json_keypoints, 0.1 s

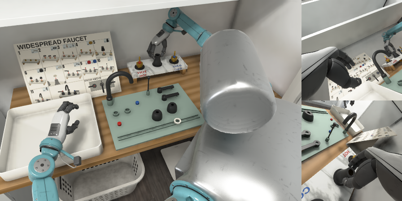R 599 -456 120, 0 0 -100, 48 88 0, 37, tips 15 21 124, 21 73 126, 4 73 125. L 588 109 148, 35 -78 -52, -37 39 -84, 40, tips 15 -19 124, 21 -75 125, 4 -74 125. Base. Camera 81 375 709, 40 -60 -69, -82 -57 2
{"right": {"points": [598.6, -455.5, 239.7, 585.0, -480.9, 119.8, 612.5, -430.6, 119.7], "thumb": [14.8, 20.7, 124.1], "index": [21.4, 73.1, 125.7], "middle": [4.2, 72.8, 125.2]}, "left": {"points": [545.4, 202.5, 210.0, 576.8, 120.6, 122.8, 599.1, 97.2, 173.6], "thumb": [15.0, -19.2, 124.5], "index": [21.1, -74.6, 125.2], "middle": [4.3, -74.3, 125.1]}, "base": [0.0, 0.0, 0.000]}

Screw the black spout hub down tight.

{"right": {"points": [598.7, -455.6, 239.7, 587.4, -476.6, 119.7, 610.1, -435.1, 119.6], "thumb": [14.7, 25.4, 124.1], "index": [21.4, 67.8, 125.7], "middle": [4.2, 68.3, 125.2]}, "left": {"points": [545.4, 202.4, 209.8, 576.7, 120.5, 122.5, 599.1, 97.0, 173.5], "thumb": [14.5, -18.7, 124.2], "index": [21.1, -74.7, 125.2], "middle": [4.3, -74.7, 125.1]}, "base": [-0.1, 0.0, 0.000]}
